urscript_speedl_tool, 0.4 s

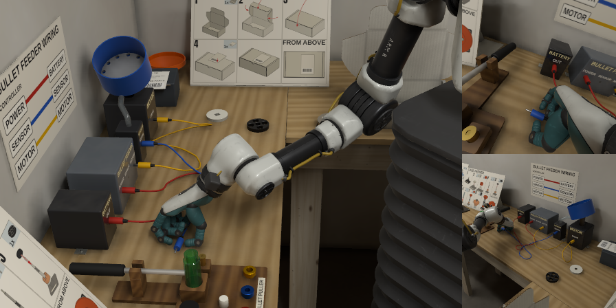R -137 813 943, -7 94 -34, -98 0 21, 13, tips 18 27 106, 18 67 107, 6 44 74, -10 40 66, -21 39 60. Base. Camera 809, -2 53 85, 100 4 0

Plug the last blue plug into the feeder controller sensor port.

speedl(in_tool([-0.001, -0.001, 0.002, 0.00, 0.00, 0.00]), a=5)
rq_move(235)
set_thumb([-0.002, 0.010, 0.001])
set_index([0.000, -0.010, 0.002])
set_middle([0.000, 0.000, 0.000])
set_ring([0.000, 0.000, 0.000])
set_little([0.000, 0.000, 0.000])
set_base([0.000, 0.000, 0.000])
